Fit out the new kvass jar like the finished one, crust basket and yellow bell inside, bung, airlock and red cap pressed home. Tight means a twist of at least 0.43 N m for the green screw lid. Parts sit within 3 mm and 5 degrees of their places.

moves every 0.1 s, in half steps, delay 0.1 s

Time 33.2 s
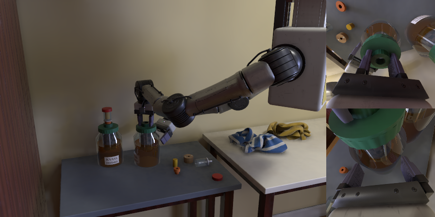C518 R487652604440554441430500571094e591603616 L478630594500600500404500527042e513588521

R495498497 L502500500500546500500
R493498495 L502502500500576500500
L502502500500598500500e489482494
R493498493 L502502500500608500500
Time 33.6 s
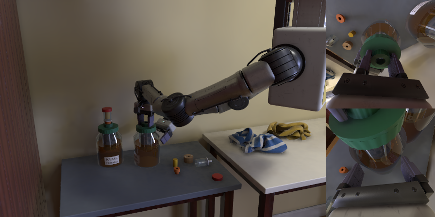C518 R487652604440554441430500571094e591602616 L478630594501600500423500563042e512586520

R491498494 L502502500500610500500
R491500494 L502502500500610502500
L502502500500610502500
L502502500500610502500e489484496
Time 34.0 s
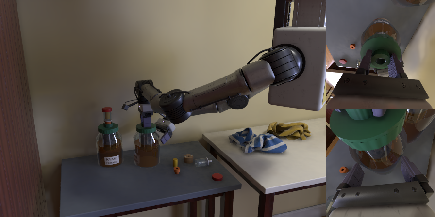C518 R487652603441554440429500571094e590602616 L478630594500600500492500600042e510583519

L502502500500610500500
L502502500500610500500
L502504500500610500500
L502504500500612500500
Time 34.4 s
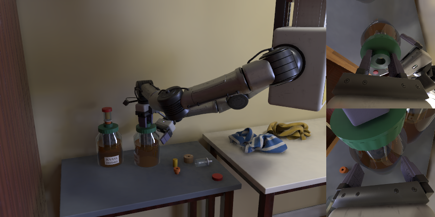C518 R487652603441554440429500571094e590602616 L478630594500600500566500575042e509580519

L502506500500612500500e493486497
L502506500500610500500
L500508500500606500500
L500508500500594500500
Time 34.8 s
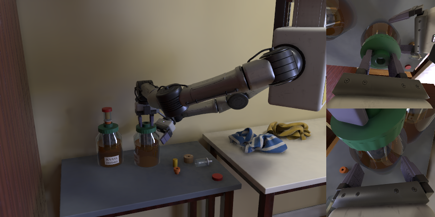C518 R487652603441554440429500571094e590602616 L478630594500600500600500504042e507577518

L500508500500576500500
L502506500500560500500
L502506500500550500500
L502506500500540500500
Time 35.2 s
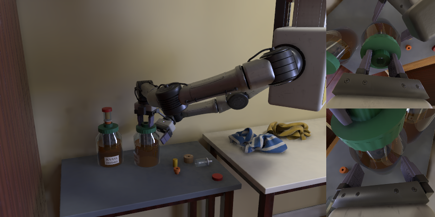C518 R487652603440554441430500571094e590602616 L477630594500600500590500455043e507576518

L502506500500536500500
L502506500500524500500
hold
hold
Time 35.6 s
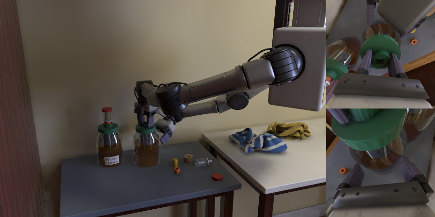C518 R487652603440554441430500572094e591602616 L477630594500600500581501441042e507576518

L502502500500504500500
L502500500500500500516
hold
hold
L500498500
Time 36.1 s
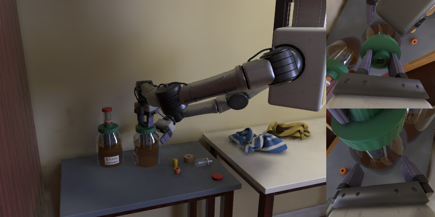C518 R486652603440554441430500571094e590602615 L478630594500600500581500441048e507576518

hold
hold
R500498502 L498494498
R526496525502502500500 L505464495500498500500e489480488
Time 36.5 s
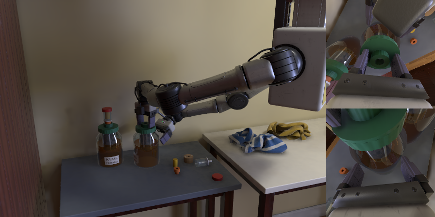C518 R486652603440554441430500571094e591602616 L478630594500600500581500441058e507576518

R555494552504504497500 L514436489e483468475
R568486556507508493500 L534442475500494500500
R565472538512514487500 L555468460500490498492
R559460521514518481500 L568500443500486498500
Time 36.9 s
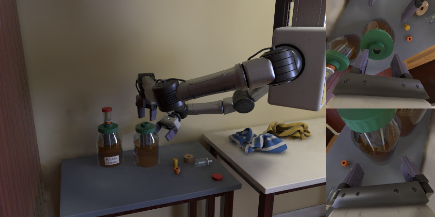C518 R497649612439559446433500575094e607612627 L483619591499600501583501444058e503572509

R561454518516522478500 L573528438500482500500
R562454522516524476500 L570556443500482500500
R566458522515524474500 L564572452500484498500
R567462519513522475500 L553580461500484498500
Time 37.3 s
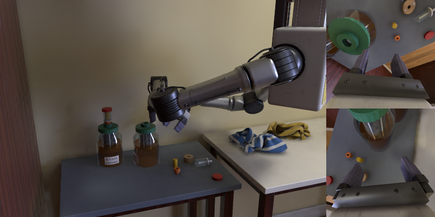C518 R510640617443574464447500585094e619614637 L497627578499600501589501454058e505579496

R567466521513522475500 L544582465500484500500
R570472523513522473500 L540590467500486500500e517538474
R574476524511522471500 L539598470500484500500
R578484523509524472500 L533600473500484500500
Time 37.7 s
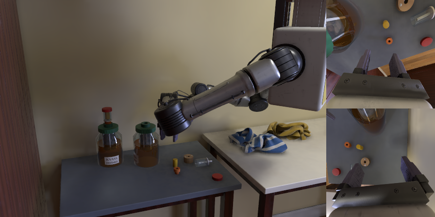C518 R526633621453586481462500592094e626613643 L507645571499600500594501465050e509588489

R578490523509522472500 L530600476500484498500
R567498519507518476500 L525586481500488500500
R550500514504514481500e519504504 L516566487500490500500
R528502509502508487500 L507538495
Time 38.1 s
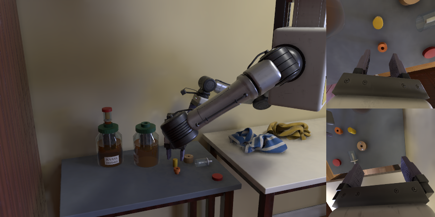C518 R541631626467594493476499597094e632613646 L513665566500600500597500475050e514597488

R511500504 L502516498
L500504500
R502500500500500498500
hold
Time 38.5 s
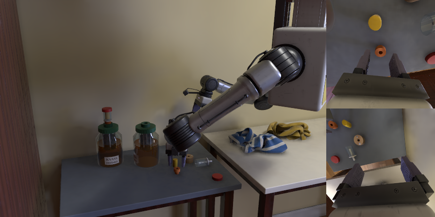C518 R544631627471595494479500598094e633613646 L514669566500600500597500477050e515598488

hold
L500514500
L498526500
L500532500
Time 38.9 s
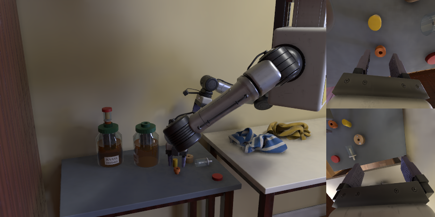C518 R544631626471596493479500598094e633613646 L514671566500600500597500477050e516599488

L498528500500500500460
L498520500500500500460
L500510500500500500460
hold
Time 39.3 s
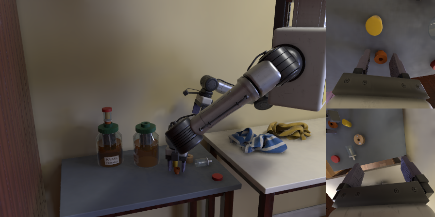C518 R544631626471596493479500598094e633613646 L513676566500600500597500477047e517601489

L500500500500500500460
L500500500500500502466
hold
hold
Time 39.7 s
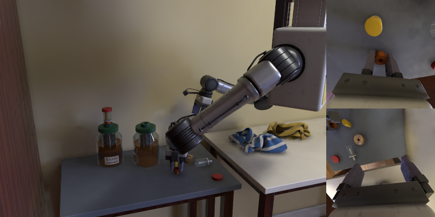C518 R544631626471596493479500598094e633613646 L513676566499600500597501477028e517601489

hold
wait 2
L496462503500492498500
L491424506500484498500
R498500500 L482408512500476500500
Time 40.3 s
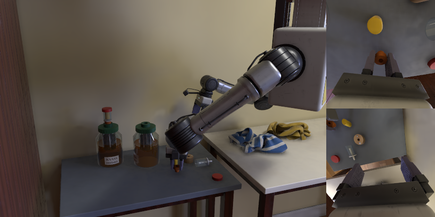C518 R544631626471596493479500598094e633613646 L513668566500600500598500482028e515598488

L478410515500470500500e478466502
L478408521500466500500e478466511
L472406524498462500500e478468515
L466406525498462500500e482470520
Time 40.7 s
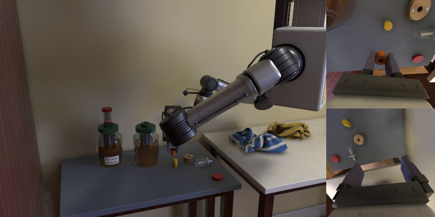C518 R544631626471596493479500598094e633613646 L508648570499600500600501507028e510591489

L463410528500462500500e482468524
L463418530500464500500
L464426532500466500500
L456430535500466500500
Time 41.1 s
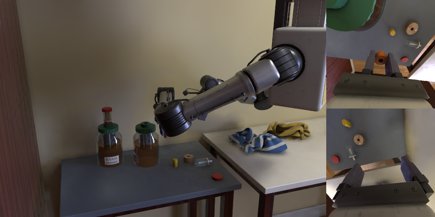C518 R544631626471596493479500598094e633613646 L500630577500600500594501534028e507585495

L449436541500464500500
L442450546500462500500
L438466549500462500500
L440484547500466500500
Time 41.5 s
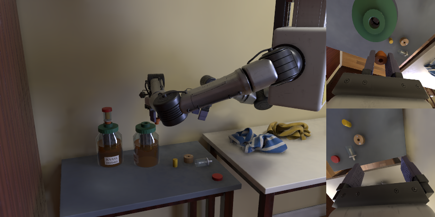C518 R544631627471596494479500598094e633613646 L488619586500600499581500559028e506579507

L447496543500470502500
L462504532500480502500
L473506520500488502500
L484506509500492502500
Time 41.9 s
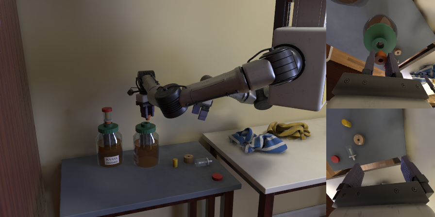C518 R544631627471596494479500598094e633613646 L479619593500600499570500571028e507577517

L491502506
L495502505
hold
L498500502500498500500
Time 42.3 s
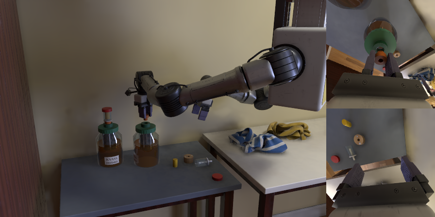C518 R544631627471596493479500598094e633613646 L477619594500600500569501572028e507577518

L500500500
L500500500
hold
L500502500
L500516498
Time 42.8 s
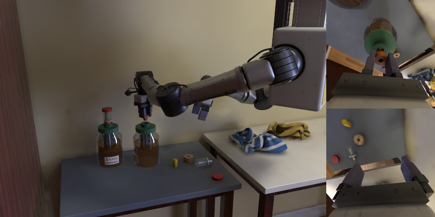C518 R544631626471596493479500598094e633613646 L477619594500600500568501573028e507577519

L497530496
L500534498
L500530500
L500526500
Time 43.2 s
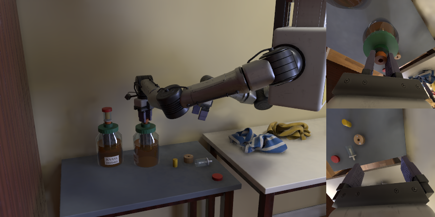C518 R544631627471596493479500598094e633613646 L477626594500600500568501573028e508580519

L500520498
L500522500
L500528500
hold
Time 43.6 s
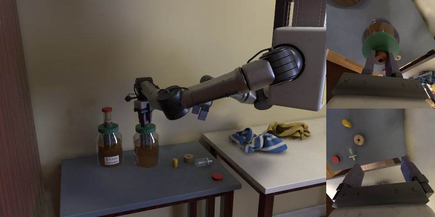C518 R543631626471596493479500598094e633613646 L477626594500600500568500573028e509580519

hold
L500520498
L500510498
L500504500e498494498
L500498500
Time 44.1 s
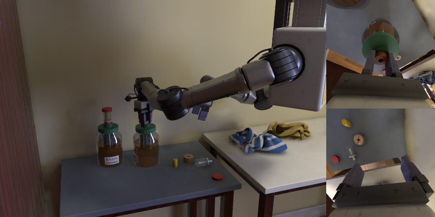C518 R544631627471596493479500598094e633613646 L477626594500600500568500573028e508580518

L500496500
hold
hold
L500496500500500500516
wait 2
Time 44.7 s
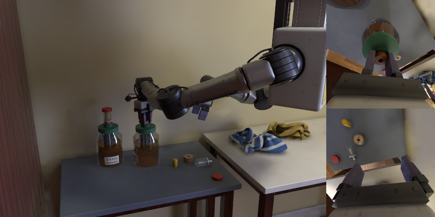C518 R544631627471596493479500598094e633613646 L477626594500600500568500573028e508579518

hold
hold
hold
hold
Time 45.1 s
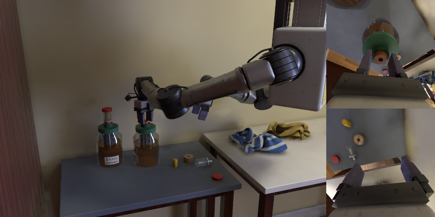C518 R544631626471596493479500598094e633613646 L477626594500600500568500573044e508579518

hold
L500496500
L506474499498498498500
L516454497497494496500
L533470491495486495500
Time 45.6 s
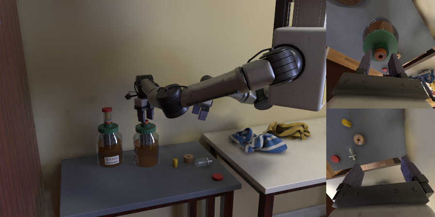C518 R544631627471596493479500598094e633613646 L479621594501600499567500574044e507577518

L549504488492480491518
L564532485491474487500
L573544485491468485500
L575548485491466485500
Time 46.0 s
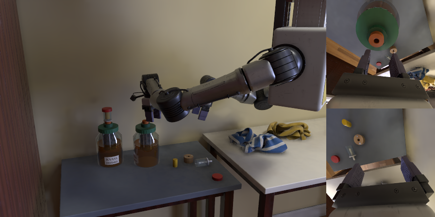C518 R544631627471596493479500598094e633613646 L491625591509599494552500586057e509583515

L575550485493468485500
L575550485494468483500e518544480
L572552483494468483500
L571552486494466483500
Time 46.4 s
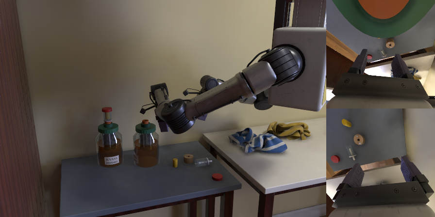C518 R544631626471596493479500598094e633613646 L507636588522597493529500596062e514593511

L573554487496466482500
L573554489496468482500
L571554488498468482500
L569554488501468484500
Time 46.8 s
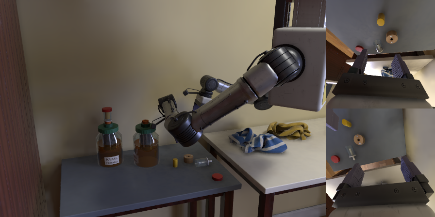C518 R544631627471596493479500598094e633613646 L523647585536593498505500600062e521604506

L567556489501468484500
L567556491501466484500
L567554491503468483500
L555546491503474485500
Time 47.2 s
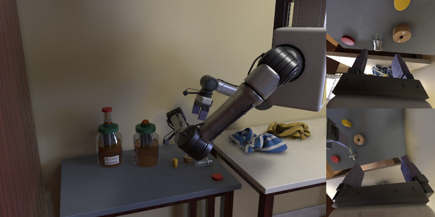C518 R544631627471596493479500598094e633613646 L537659583546588509480500598062e530615498

L540534494502480489500
L522520498501488494500
L510510500
L502502500502498500500
